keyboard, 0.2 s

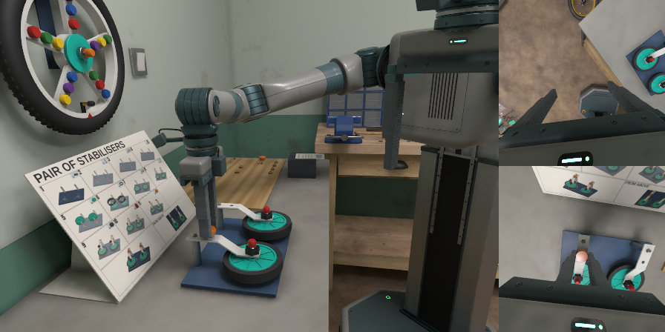R -102 332 643, 0 100 0, 23 0 97, 28. L 244 138 401, 0 100 0, -72 0 70, 128. Base. Camera 442, -1 29 96, 100 4 0

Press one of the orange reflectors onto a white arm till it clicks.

R> f3 x28
